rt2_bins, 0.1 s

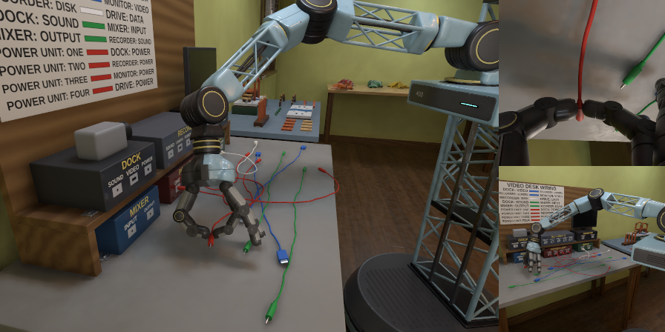R 847 315 44, -4 40 -92, -99 9 9, 4, tips 0 -17 157, 30 103 173, 0 10 161, -30 91 178. Camera 847 884 421, -12 -93 -35, -99 12 2

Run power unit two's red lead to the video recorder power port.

0 128 127 134 128 128 124 255 128 128 128 128 128 128 128 128 128 128 129 127
